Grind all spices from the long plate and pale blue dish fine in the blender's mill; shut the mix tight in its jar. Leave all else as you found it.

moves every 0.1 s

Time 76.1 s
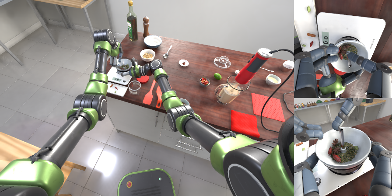C556 R466659417430535562566500575099t500443645i512559646m488558646e538632311 L457649416500600500533500595020t500519629i512482631m488482631e448613314 E491556

hold
hold
L493494482500502500500t500503500i500497500m500497500
L487489467500505501500
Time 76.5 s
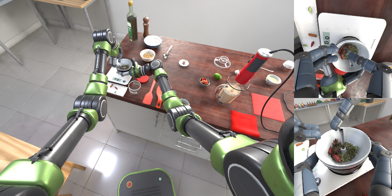C556 R466659417430535562566500575099t500443645i512559646m488558646e538632311 L457649415500600500533500594021t500519629i512482631m488482631e448614314 E491556

L485484458499510501500i500497500
L488482460499516502500
L493480466498520502500
L497480471498523502500
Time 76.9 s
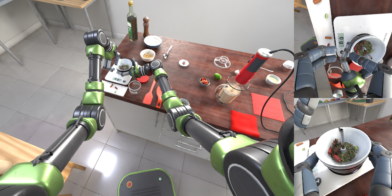C556 R466659417430535562566499575099t500443645i512559646m488558646e538632312 L452643402498600499549502587026t500522629i512479631m488479631e445622308 E491556

L500483473497524503500
L500487474497524503500
L500495474497524503500
L500502474497524502500
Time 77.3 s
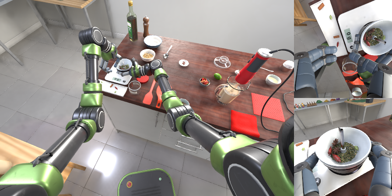C556 R466659417430535562566500575099t500443645i512559646m488558646e538632311 L452640393494600498570506571026t500522629i512479631m488479631e444624306 E491556

L500510473497524502500
L500518474497525502500
L500527474497525502500
L501534474497524502500
